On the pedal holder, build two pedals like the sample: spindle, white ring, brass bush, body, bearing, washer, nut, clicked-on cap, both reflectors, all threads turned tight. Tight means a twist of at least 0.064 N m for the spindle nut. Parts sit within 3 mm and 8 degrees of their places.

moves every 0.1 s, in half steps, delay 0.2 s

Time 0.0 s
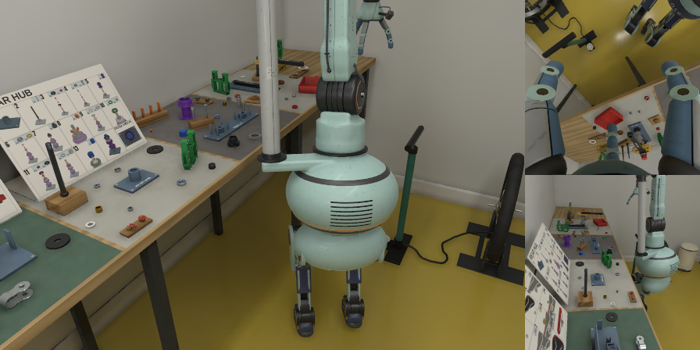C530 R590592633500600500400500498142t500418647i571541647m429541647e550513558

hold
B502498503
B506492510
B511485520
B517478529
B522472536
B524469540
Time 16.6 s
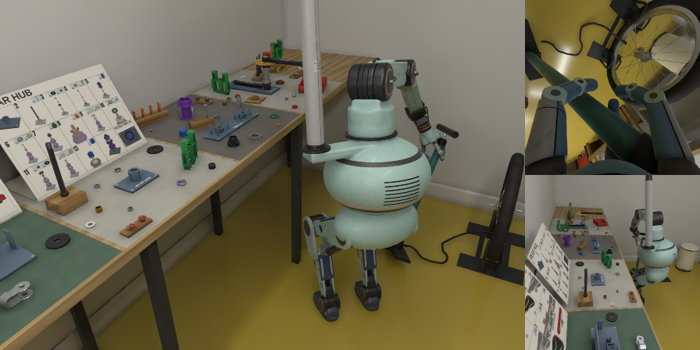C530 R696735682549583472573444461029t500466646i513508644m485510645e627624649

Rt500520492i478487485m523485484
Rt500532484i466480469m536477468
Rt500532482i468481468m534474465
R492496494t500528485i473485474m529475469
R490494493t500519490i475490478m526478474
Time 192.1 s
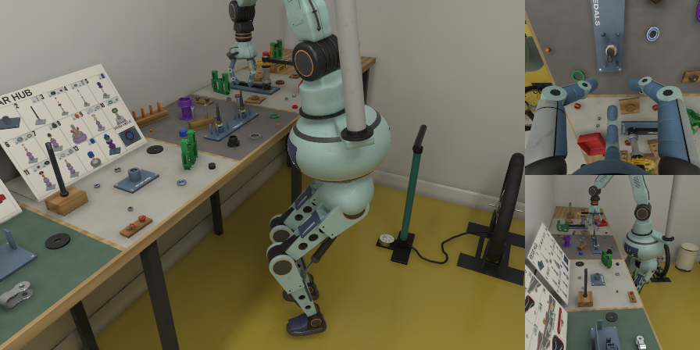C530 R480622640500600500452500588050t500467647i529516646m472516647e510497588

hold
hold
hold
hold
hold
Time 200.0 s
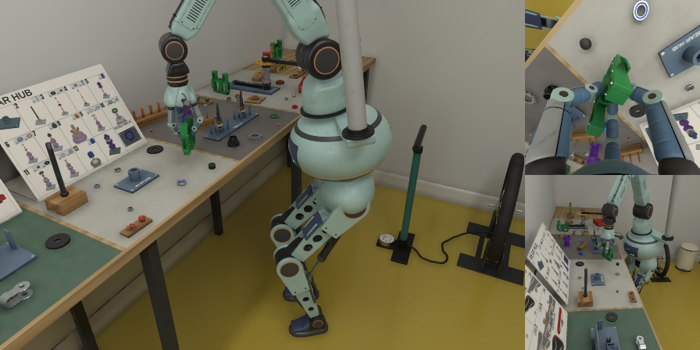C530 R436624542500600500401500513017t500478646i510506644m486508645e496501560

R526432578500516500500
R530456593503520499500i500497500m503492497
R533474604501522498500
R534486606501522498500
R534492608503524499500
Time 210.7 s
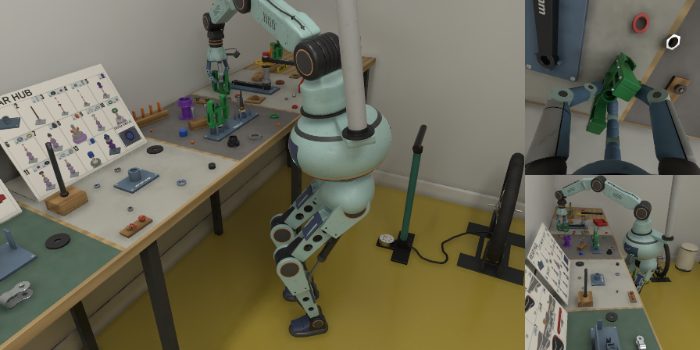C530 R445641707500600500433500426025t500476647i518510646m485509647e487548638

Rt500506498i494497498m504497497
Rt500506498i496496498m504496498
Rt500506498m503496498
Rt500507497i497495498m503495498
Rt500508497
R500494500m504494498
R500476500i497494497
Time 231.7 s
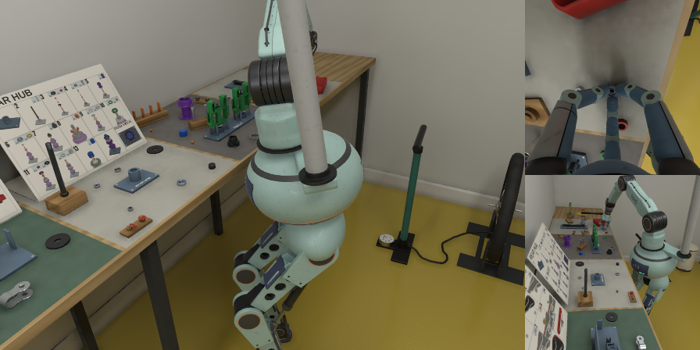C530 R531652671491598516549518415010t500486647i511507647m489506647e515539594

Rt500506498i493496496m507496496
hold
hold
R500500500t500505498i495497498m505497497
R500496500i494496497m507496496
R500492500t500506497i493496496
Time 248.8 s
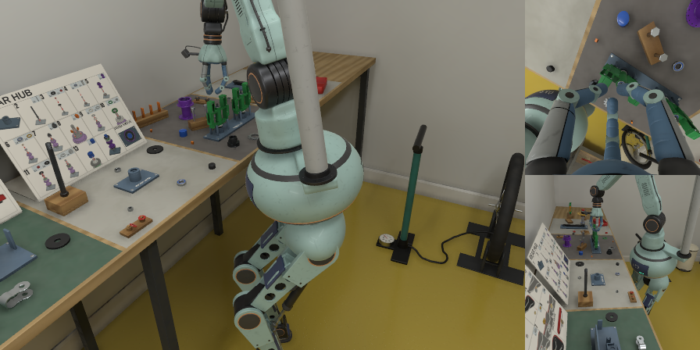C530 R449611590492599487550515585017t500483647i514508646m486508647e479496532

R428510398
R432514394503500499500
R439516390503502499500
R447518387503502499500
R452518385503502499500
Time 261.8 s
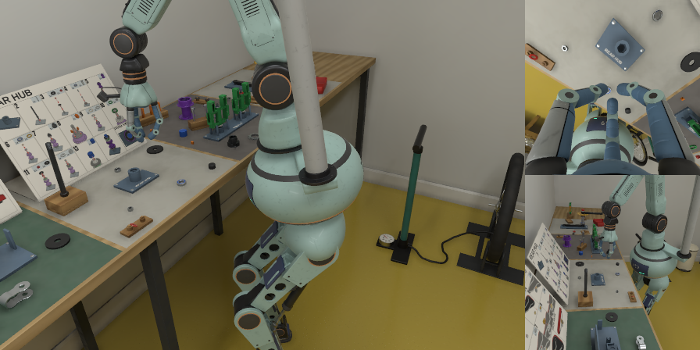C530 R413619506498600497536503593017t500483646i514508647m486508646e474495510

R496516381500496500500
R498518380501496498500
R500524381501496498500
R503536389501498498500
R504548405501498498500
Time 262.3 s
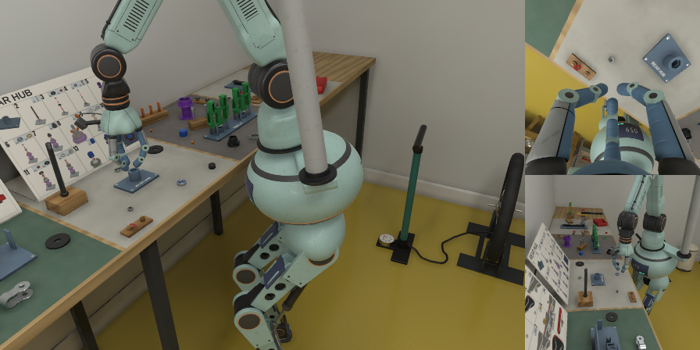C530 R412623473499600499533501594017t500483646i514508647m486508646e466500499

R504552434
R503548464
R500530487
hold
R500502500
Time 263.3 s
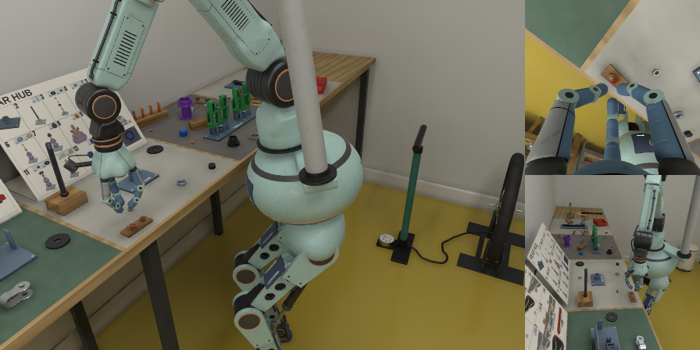C530 R413636455500600500532500595017t500483646i514508647m486508646e456508488

R501550498
R500540500
R500528500
R500514500
R500504500
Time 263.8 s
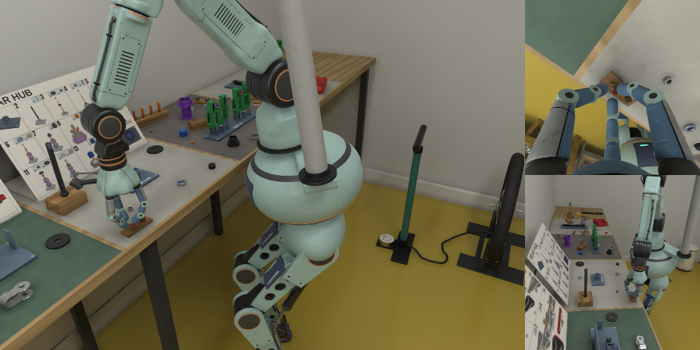C530 R413648454500600500532500595017t500483646i514508647m486508646e450513483

hold
Rt500505500i495498500m504498500
hold
Rt500505500i495497500
Rt500505500i495497500m504498500
Rt500505500i495497500m504498500
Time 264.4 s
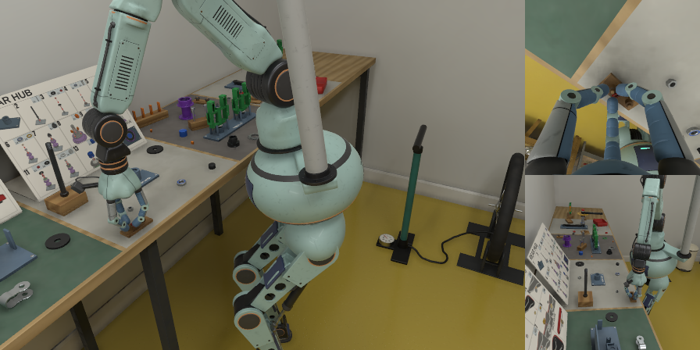C530 R413649454500600500532500595009t500488646i511507647m489507646e450514483

Rt500505500i499499499m499500500
Rt500505497i492495495m507496496
hold
Rt500506497i491495496m509495496
Rm507496497
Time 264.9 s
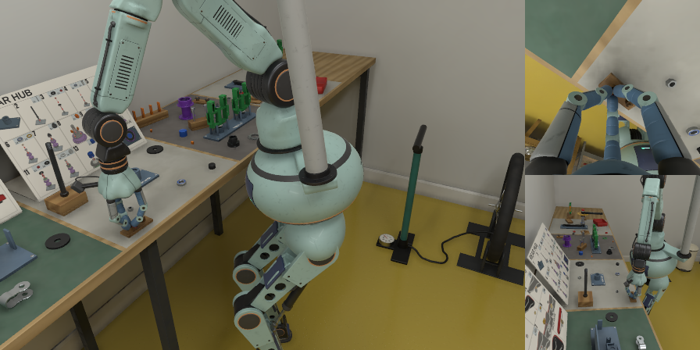C530 R413649454500600500532500595003t500492646i508505647m491505646e450514483

hold
Rt500504498i491495495
hold
Rt500502498i493496495m506497497
Rt500497500i498499498m501499499
Rt500492501i504503499m496502500
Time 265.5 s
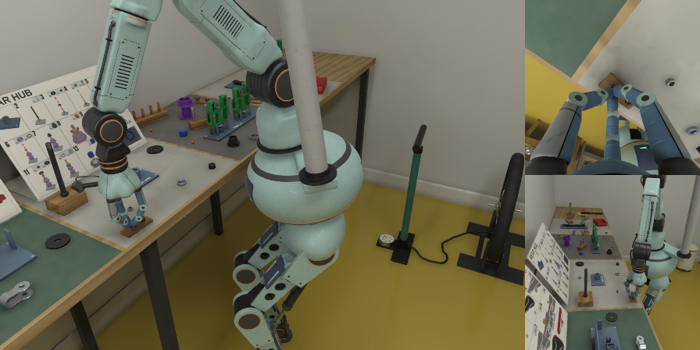C530 R413649454500600500532500595000t500494645i508504647m492505646e450513484

Rt500490501i508505500m494504500
Rt500491501i508505501m493504501
Rt500496501m496502501
Ri502501501
hold
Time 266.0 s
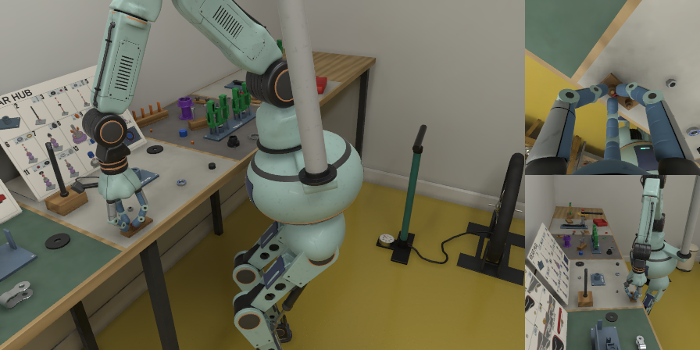C530 R413649454500600500532500595017t500483646i514508647m486508646e450514483

R500492500t500498500i502501500m498501500
R500478500
R500464500t500494500i505503500m495503500
R500454500
R500454500t500494500i506503500m494504500
R500464500
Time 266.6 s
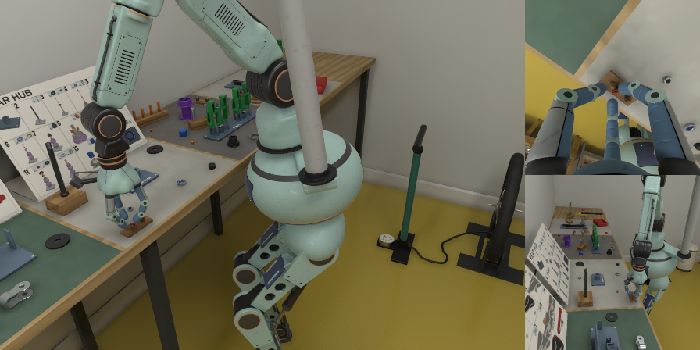C530 R413644454500600500532500595025t500479647i518510647m483510647e454510486

R498476499500498500500m497502500
hold
hold
hold
R499502502500488500500
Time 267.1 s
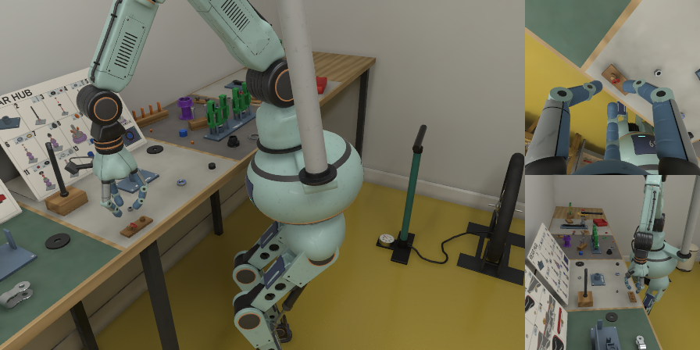C530 R413637454500600500531500595036t500474647i522513647m478513647e457507488

R498504504500472500500
R497504505500462500500
R497504507500456500500
R496504509500448500500
R496506509500442500500
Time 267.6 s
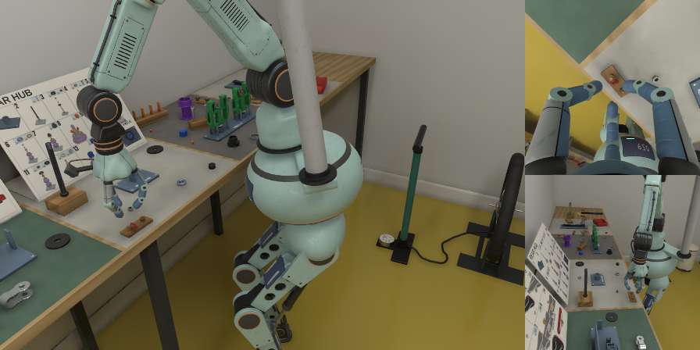C530 R413637455500600500509500600036t500474647i523513647m478513647e456507488

R495506511500436500500
R494506513500434500500
R495506511500434500500
R496506509500438500500
R496506509500444500500
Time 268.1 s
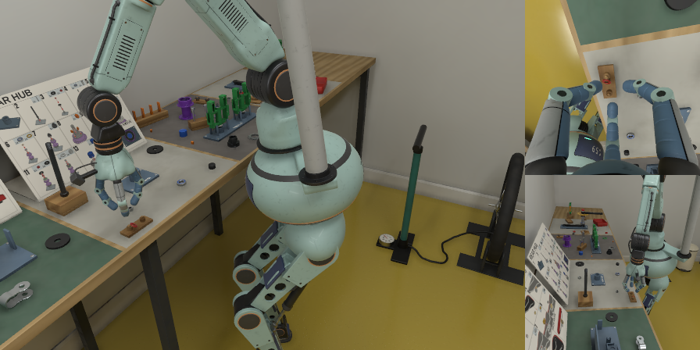C530 R411639458500600500454500589036t500474647i523513647m478513647e455508489

R496506509500452500500
R497504507500460500500
R499504506500468500500
R501502503500480500500
hold
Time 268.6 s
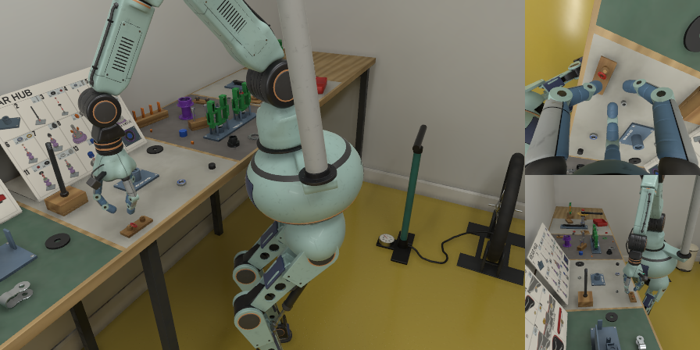C530 R410640460500600500419500559036t500474647i523513647m478513647e454509489

R500500500
hold
R500502500
R500512500
R500524500
R500530500
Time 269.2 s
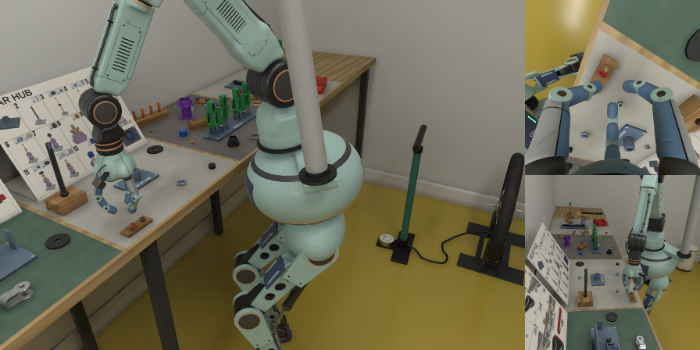C530 R410641460500600500416500554036t500474647i523513647m478513647e453509489

R500528500
R500524500
R500518500
R500512500
R502508501
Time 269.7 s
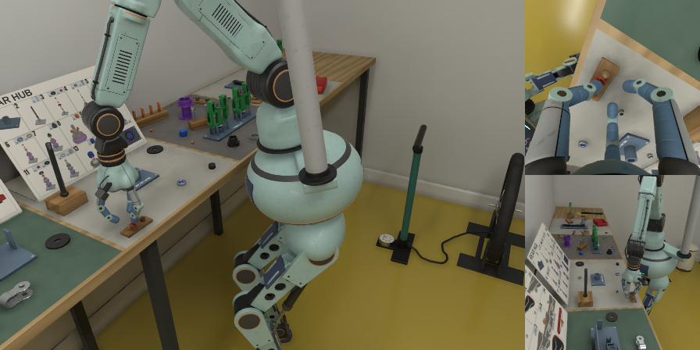C530 R410648460500600500416500554036t500474647i523513647m478513647e449513487

R502506501
R502506501
R501504503
R500502504
R499504506
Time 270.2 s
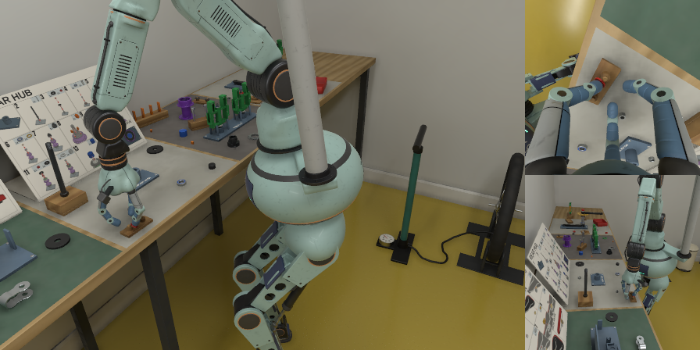C530 R411650461500600500416500554036t500475647i523513647m478513647e448514486

R499504506t500499500
R499504506
R500506504
R498506504
R498504504
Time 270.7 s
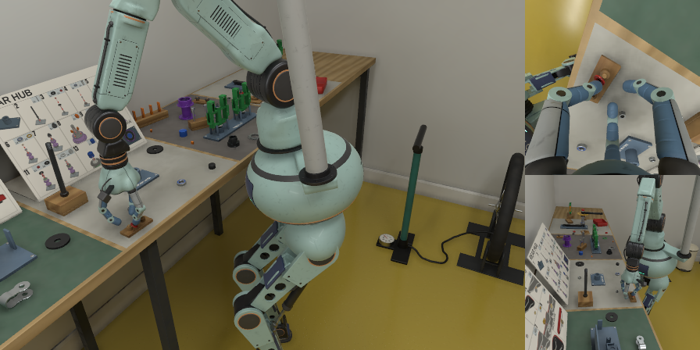C530 R411650462500600500416500554036t500474646i523513647m478513647e448514487

R499498502
R502492501
R505480498
R508470493
R515466487
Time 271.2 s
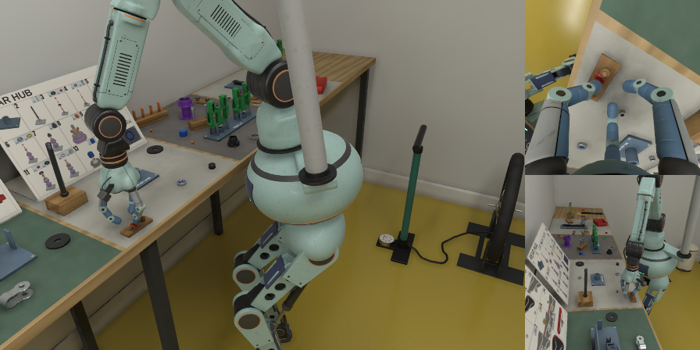C530 R411648462500600500416500554036t500474647i523513647m478513647e450512488

R520466485
R513478491
hold
hold
hold
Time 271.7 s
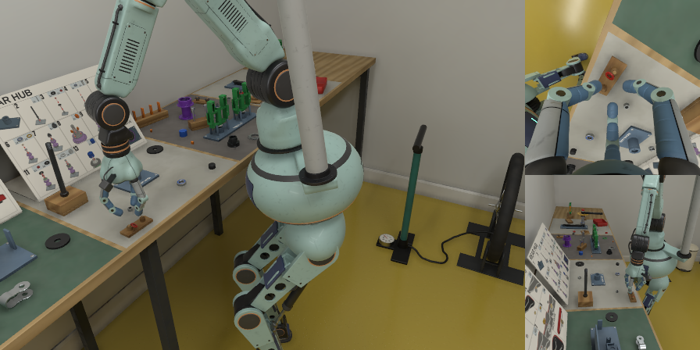C530 R414642459499600500416500554036t500474647i523513647m478513647e455508489

R493512486
R488524474
R484530473
R485528480
R489524490
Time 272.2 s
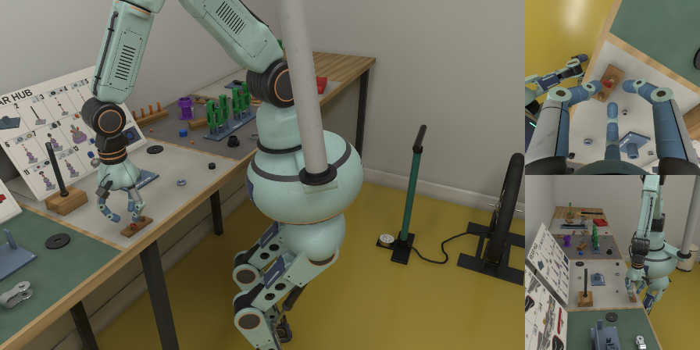C530 R412646455500600500416500554036t500474647i523513647m478513647e451512485

R496520498
R498514504
R500506504
R504502506
R505500509
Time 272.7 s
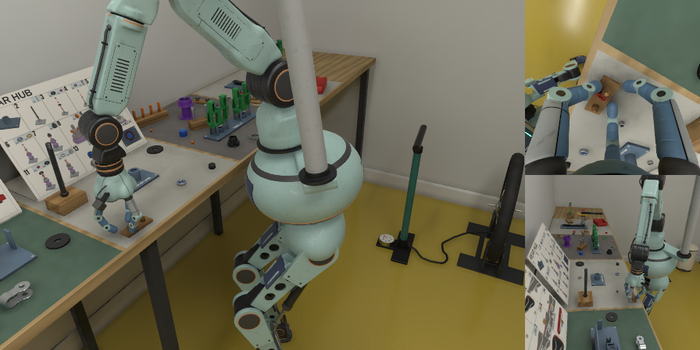C530 R410650455500600500416500554036t500474647i523513647m478513647e448515483

R504500511
R504500511
R503500508
R500500509
R499500511
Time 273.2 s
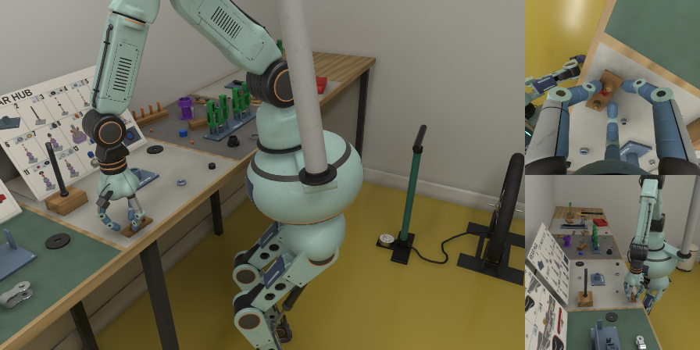C530 R411650457500600500416500554036t500474647i523513647m478513647e448514484

R498500510
R498500510
R498500510
R497500512
R496500509
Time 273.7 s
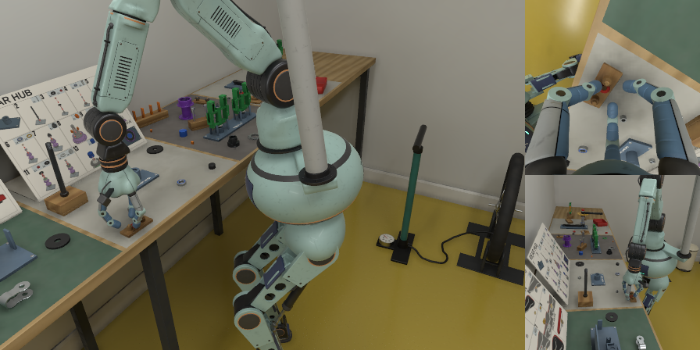C530 R411650460500600500416500554036t500474647i523513647m478513647e448514486

R497498505
R500494500
R505484498
R510474493
R515464492
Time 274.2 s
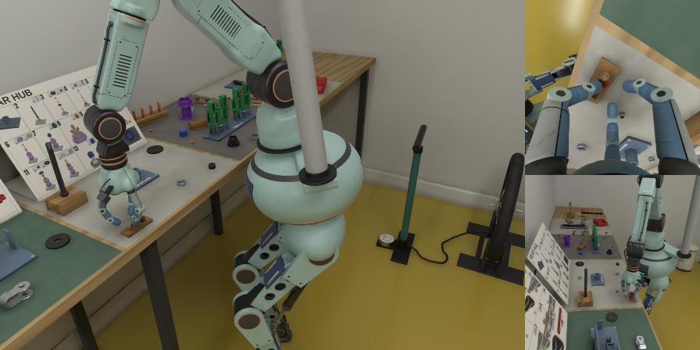C530 R411649461500600500416500554036t500474647i523513647m478513647e449513487

R518460491
R511472494
R505492498
hold
hold
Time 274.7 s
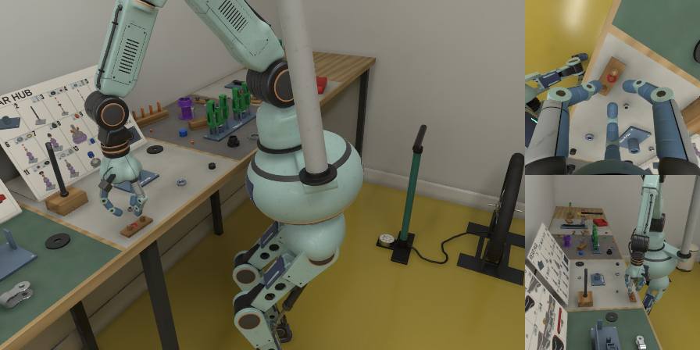C530 R414641459499600500416500554036t500474647i523513647m478513647e455508489

R498522499
R499544497
R499546497
R499534497
R500518500500500500500
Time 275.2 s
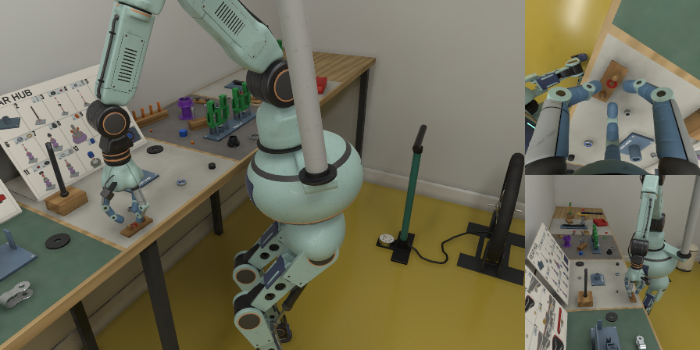C530 R414649459500600500416500554036t500474647i523513647m478513647e450512486

hold
hold
Rt500505500i495498500m504497500
hold
Rt500505500i495498500m504497500
R500502500t500505500i495497500m505498500
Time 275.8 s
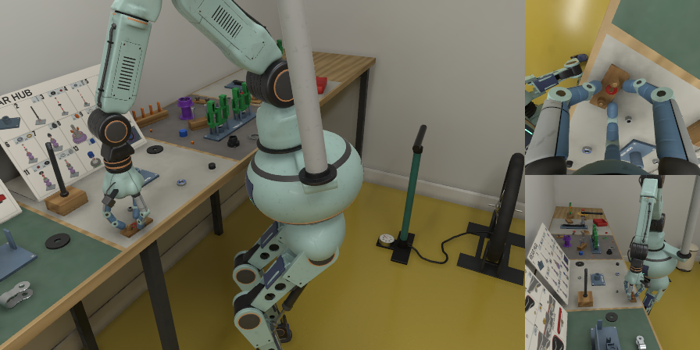C530 R414651459500600500416500554033t500476647i521512647m479512647e449514485

Rt500505500i495497500m505498500
Rt500505500i495497500m505498500
Rt500505500i494497499m505497500
Rt500505500i494496499m505497500
Rt500505500i494497499m505497500
